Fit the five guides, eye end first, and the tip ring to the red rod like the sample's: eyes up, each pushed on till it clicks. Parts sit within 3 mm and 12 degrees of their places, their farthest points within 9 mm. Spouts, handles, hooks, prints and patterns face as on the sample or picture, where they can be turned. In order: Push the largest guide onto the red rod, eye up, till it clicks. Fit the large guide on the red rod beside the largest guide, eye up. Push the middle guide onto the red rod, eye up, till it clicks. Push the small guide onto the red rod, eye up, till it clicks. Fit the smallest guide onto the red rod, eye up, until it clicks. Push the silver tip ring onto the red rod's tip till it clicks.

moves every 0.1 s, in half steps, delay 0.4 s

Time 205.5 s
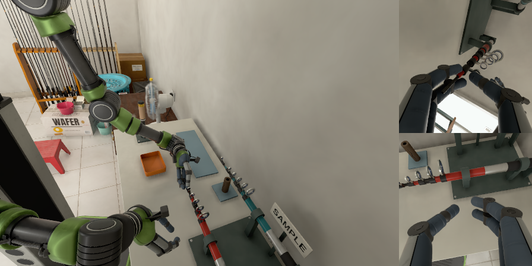C537 R491641316561577516528498404019t500481646i512517646m488517647e379606309 L500662374521538410529410468004t500514643i512486645m488499640e416604420

Lt500493498i500508498m500497503
Lt500496499i500505499m500495504
Lt500500501i500502500m500492505
R499500497 L498504492t500503502i500499501m500490505
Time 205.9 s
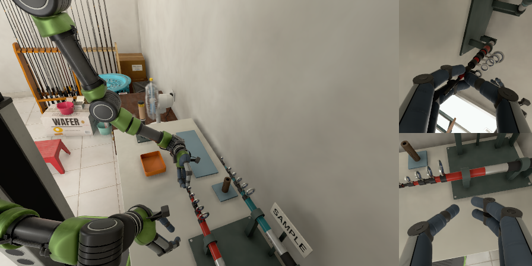C537 R492641316561578516528498404019t500481646i512517646m488517647e379606309 L501662374521539410530410468000t500507641i512491644m488501639e416604420

L498504487
L499504486
L499504484
L498504483
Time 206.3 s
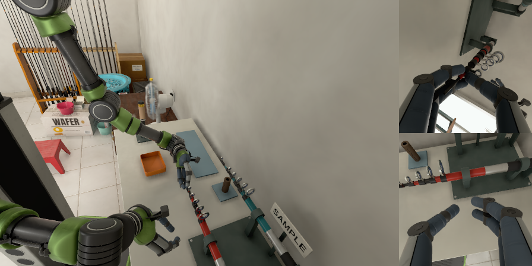C537 R491641316561578516528498404019t500481646i512517646m488517647e379606309 L501662374521539411530410468000t500508642i512490644m488496643e415604420

Li500502500
Lt500499500i500504499m500502499
Lt500498500i500505499
Lm500503499
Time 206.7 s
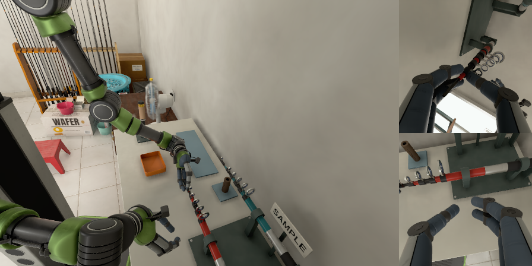C537 R492641316561578516528498404019t500481646i512517646m488517647e379606309 L501663374521539411530410468003t500509643i512488645m488490645e416604420

hold
Lm500501500
L495504488504500497500t500500501i500504499
L495504488506500492500t500501501m500499501
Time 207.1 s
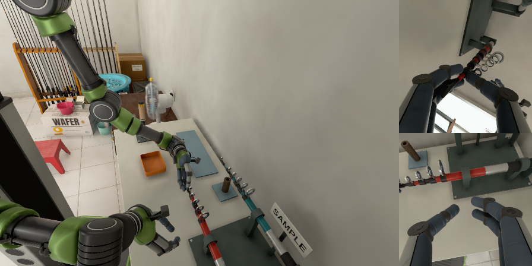C537 R491641316561578516528498404019t500481646i512517646m488517647e379606309 L501662373522539411530410468001t500508642i512488646m488492645e416604420

L495504488507502486500i500503499m500498501
L495504488510502481500t500502501
L494504490510502476500t500503502i500502499m500498500
L494502490511502474500t500504502
L496502491511502474500m500499500
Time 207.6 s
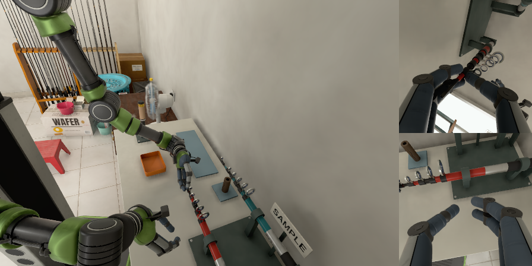C537 R491641316561578516528498404019t500481646i512517646m488517647e379606309 L501662373523540411528410467001t500508642i512488646m488492645e415604420

L496500491511502474500t500501501i500504499m500501500
L496500491511500479500t500499500i500505498m500502499
L496500491509500482500i500506498m500503499
Lt500500501
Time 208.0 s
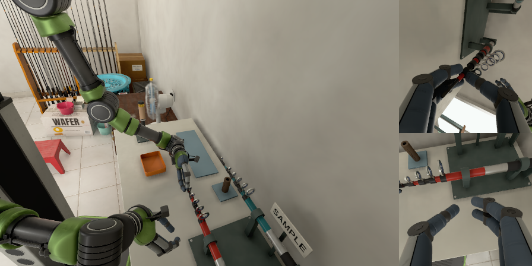C537 R491641316561578516528498404019t500481646i512517646m488517647e379606309 L501662373528541413517409462002t500508642i512487646m488491645e414604419

L497502494m500501500
Lt500501501
L498502495501502498500t500502502i500504499m500499501
Lt500503502m500498501
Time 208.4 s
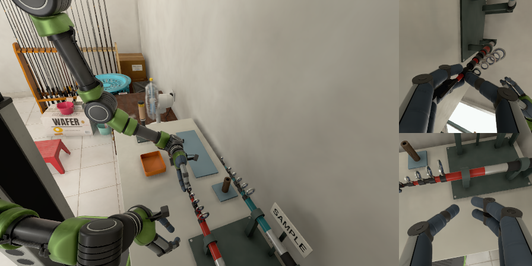C537 R491641316561578516528498404019t500481646i512517646m488517647e379606309 L501662373532542415507410458000t500507642i512487646m488492644e412605419

Lt500504502i500503499
Lt500505502i500502499m500497500
L498502492502500496500t500506503i500501500m500497501
L498502492505500491500
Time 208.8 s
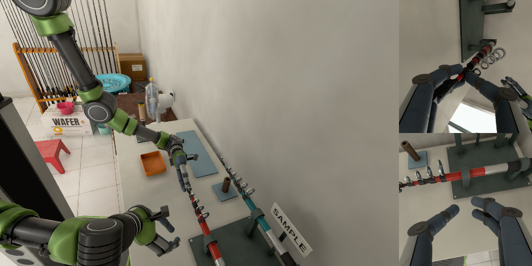C537 R491641316561578516528498404019t500481646i512517646m488517647e379606309 L501662373533542415505410457000t500507642i512487646m488492645e412605419

L498502490505500487500t500504502i500502499m500499500
L499502488507502483500i500503499m500501500
L499504484506502485500i500502499
L503504481i500503499
L504506480i500504499
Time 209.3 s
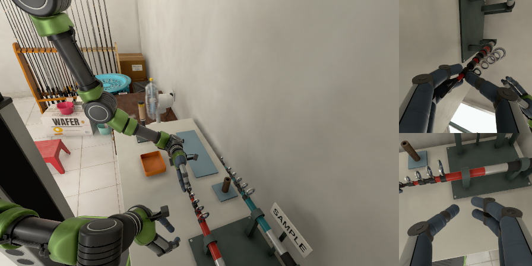C537 R491641316561578516528498404019t500481646i512517646m488517647e379606309 L501662373533542416504410457002t500508642i512487646m488489646e412605419

L503506481t500504503
Lt500504503m500501500
Lm500501499
hold
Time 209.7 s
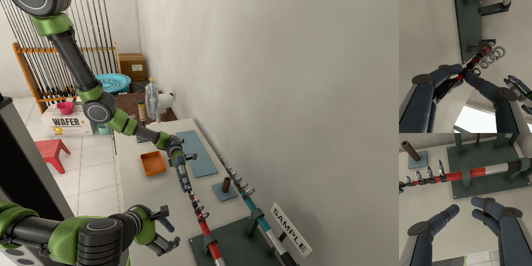C537 R491641316561578516528498404019t500481646i512517646m488517647e379606309 L501662373536541417498411455001t500506641i512487646m488490646e411605419

Li500504499
hold
L500506487
L498506490t500504503
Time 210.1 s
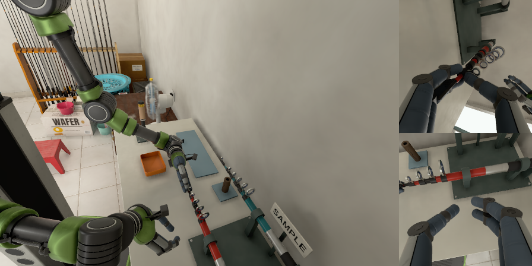C537 R491641316561577516528498404019t500481646i512517646m488517647e379606309 L501662373537541417497411455000t500505641i512487646m488491646e412605419

L498506495i500505498
L497504496
L499504497
L501502498i500504499
L504502497
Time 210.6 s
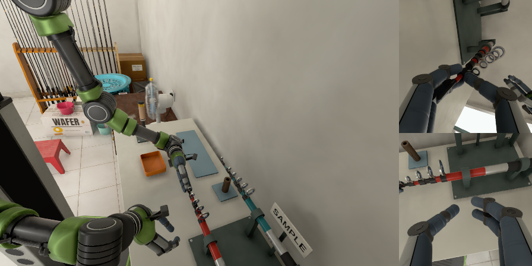C537 R491641316561578516528498404019t500481646i512517646m488517647e379606309 L501662373537541417497411455000t500505641i512486647m488491645e411605419

Li500503499
Lt500504502i500502499m500499501
Lt500505503i500501500m500498501
hold
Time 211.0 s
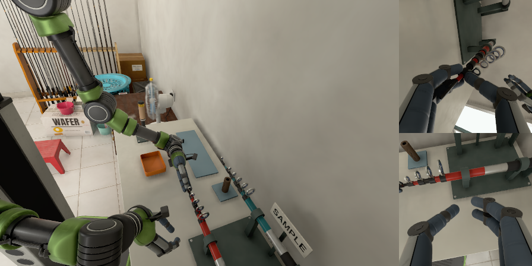C537 R491641315561578516528498404019t500481646i512517646m488517647e379606309 L501662373536541416497411454000t500507642i512487646m488491645e411605419

Lt500505503i500500499m500498501
Lt500506503i500500499
hold
Lm500499500
L503502495
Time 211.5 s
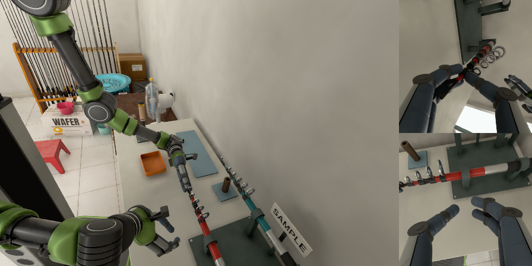C537 R491641316561578516528498404019t500481646i512517646m488517647e379606309 L501662373536542416497411454002t500507642i512487647m488490646e412605419

L505502496
L506502497i500501500
L508502498t500504502i500502500m500501500
Lt500502501i500503499m500502499
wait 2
Li500501500
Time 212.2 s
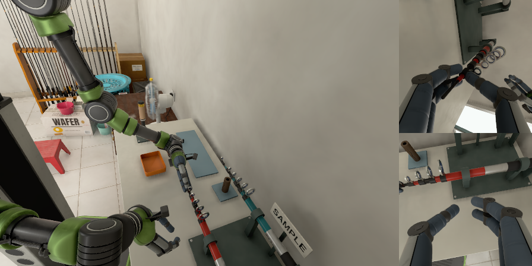C537 R491641316561577516528498404019t500481646i512517646m488517647e379606309 L501663374536542416497411454003t500508643i512487646m488488646e412605419

Lt500500501i500502499m500503499
Lt500499500i500503499
hold
R502500501 Li500501500
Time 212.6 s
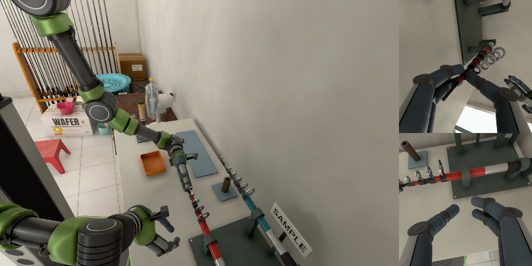C537 R491641316561577516528498404019t500481646i512517646m488517647e379606309 L502663374536542416497411454002t500509643i512489645m488489646e413604419

R506500514497502505500
R513502532496502512500 L501502494t500500501
R524502562495504522500 L499502493t500501501m500502499
R535504591493504530500 L498502492i500499500
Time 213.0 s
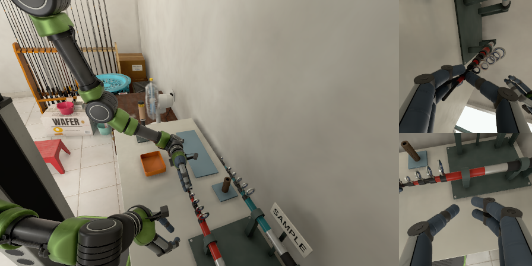C537 R491641316561577516528498404019t500481646i512517646m488517647e379606309 L502663374536542416497411454001t500508642i512491644m488489646e413604419

R545506612491504538500 L495502493i500499501m500502500
R548508623491504543500 L493502492502500501500
R548508627490506544500 L493502492501500503500
R549506630490506544500 L493502492498500508500t500502502
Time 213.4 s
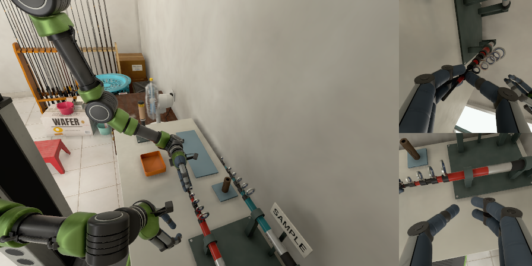C537 R493642320557581514527498404019t500481646i512517646m488517647e381607307 L502662374536542417497411454001t500508642i512492645m488489646e413605419

R549506630490506544500 L495502493495500513500t500503502i500499500m500502499
R547506629492506545500 L495502493493502517500t500504502m500501499
R546506626492506545500 L498502492491502520500t500505502i500498500
R543506620492506541500 L498502492491502520500m500500499
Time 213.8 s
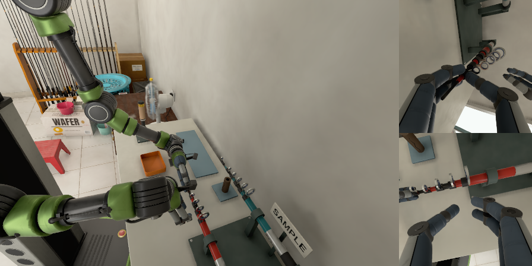C537 R500644338538592509525498403019t500481646i512517646m488517647e399607307 L501662374536542417498411454001t500508642i512491645m488489646e411605419

R534512602493504535500 L498502492492502519500i500498501
R522518582496502525500 L498500492494500515500t500504502i500499500m500501500
R508526557497502514500 L498500492497500510500t500501501i500502499m500503499
R499530536 Lt500498500i500503499m500505499
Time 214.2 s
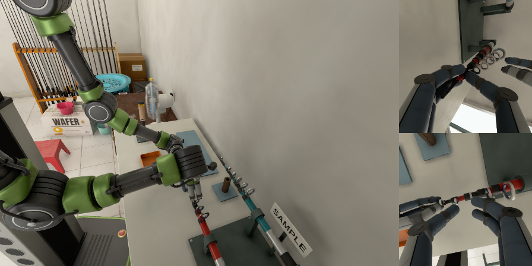C537 R508645359514599502522499402019t500481646i512517646m488517647e422601315 L501662374533542415505410457002t500508642i512491645m488488646e412605419

R494528520
R492522511 L496502491502502501500t500499500
R494514506 Lt500502501i500502500m500502499
Li500501500
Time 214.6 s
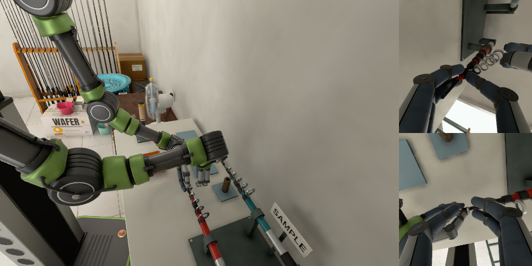C537 R513648374497600498520499402019t500481646i512517646m488517647e437593325 L501662374529541414514409461002t500508642i512489645m488488646e413604419

Lt500503502m500501500
Lt500504502i500499500m500500501
hold
hold
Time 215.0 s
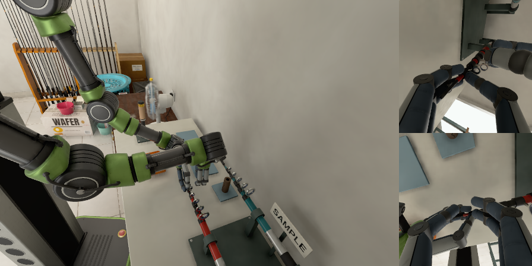C537 R512652377496600498520499402019t500481646i512517646m488517647e438592326 L501662374529541413515409461001t500508642i512489646m488490646e413604419

Lt500505502m500500499
hold
R497498496 Lt500505503m500499500
Lt500504502i500501500m500500499
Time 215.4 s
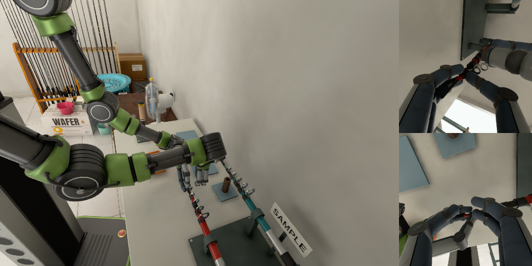C537 R512653377497600498520499402019t500481646i512517646m488517647e438592326 L501662374528541413515409461002t500508642i512489646m488489647e413604419

Lt500501501i500503499m500502499
hold
hold
R497504496 Li500503499
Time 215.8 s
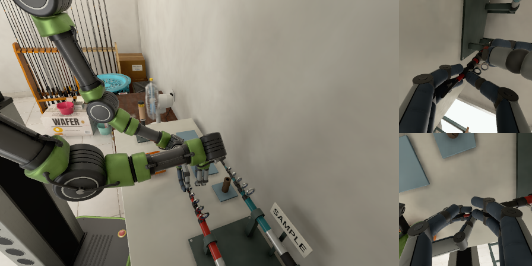C537 R512653377497600498520499402019t500481646i512517646m488517647e438592326 L501662374528541413515409461003t500509642i512488646m488489646e413604419

R496512495
R494520494
R492526494
R492522494
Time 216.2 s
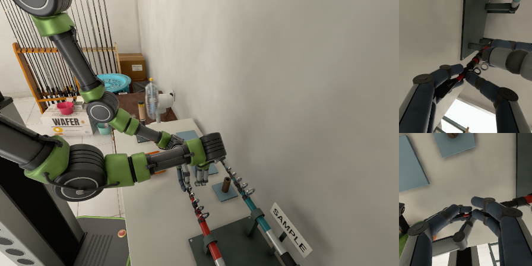C537 R512652377497600498520499402019t500481646i512517646m488517647e438592326 L501662374528541413515409461002t500508642i512488646m488490645e413604419

R490514493
R490506493
R488502493
R489500494
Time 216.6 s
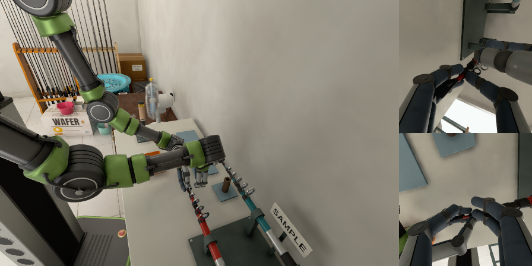C537 R511655376497600498520499402019t500481646i512517646m488517647e437592326 L501662374528541413515409461002t500508642i512488646m488490645e413604419

R489500494
Lt500502501
hold
Lt500502502i500502500
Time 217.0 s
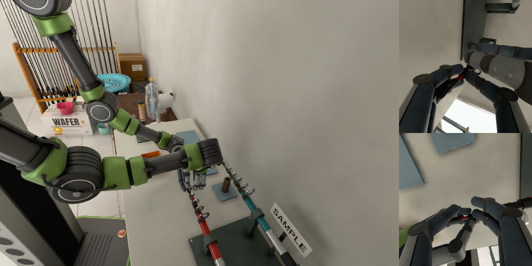C537 R510657376497600498520499402019t500481646i512517646m488517646e436593325 L501662374528541413515409461002t500508642i512488646m488490645e413604419

Li500502499
Rm500501501 Li500503499
L499502493i500502499
Rm500502501 Lt500504502i500501500m500499501
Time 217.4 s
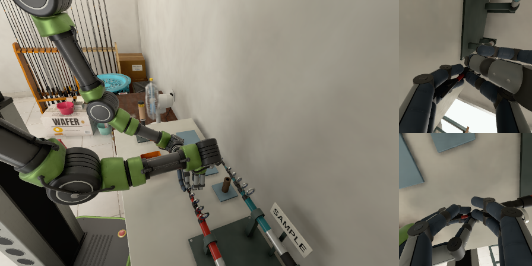C537 R509657375497600498520499402019t500481646i512517646m488517646e435594325 L501662374528541413515409461002t500508642i512488646m488491645e413604419

R496502495 Lm500498501
R494502494 Li500500501
R492502494 Lt500505502
R490504493
R490504493 Li500500499
Rm500503501
hold
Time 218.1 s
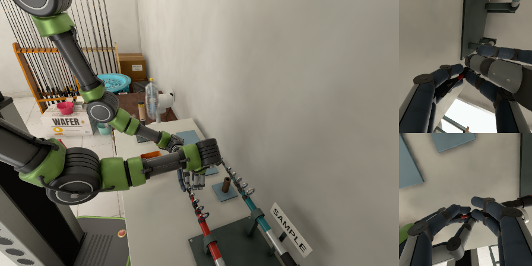C537 R509657375497600498520499402019t500481646i512517646m488517646e435594325 L501662374528541413514409461003t500508643i512488647m488489646e413604419

Lm500499500
Rm500504501
Lt500504502i500501500
Lt500502502i500503500m500501500
